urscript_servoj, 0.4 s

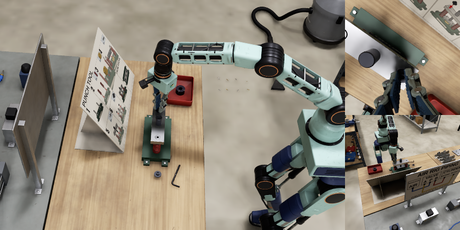R joints 1 52 -13 53 11 76 119, 676 -69 1040, 0 1 -100, 76 -65 0, 11. Torso joints 398. Base. Camera 739 1086 2410, -6 -63 -77, -100 0 8
servoj([0.0111, 0.9011, -0.2239, 0.9241, 0.1923, 1.3315, 2.0854])
rq_move(235)
set_torso([0.398])
set_base([0.000, 0.000, 0.0000])

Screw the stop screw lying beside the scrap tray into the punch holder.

servoj([0.0128, 0.9036, -0.2214, 0.9184, 0.1905, 1.3341, 2.0779])
rq_move(207)
